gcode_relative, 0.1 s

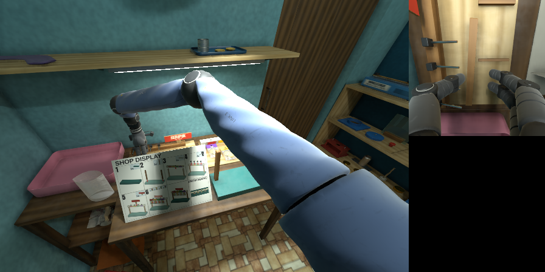R 876 220 84, -1 -4 -100, -100 -1 1, 50, tips 0 -37 176, 15 35 178, -15 36 178. Base. Head -11 37. Camera 144 -15 751, 78 -15 -61, -18 -98 0

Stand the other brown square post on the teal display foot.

G91 G1 X0.0 Y-0.2 Z-4.0 A-0.2 B0.0 C0.1 S49.7
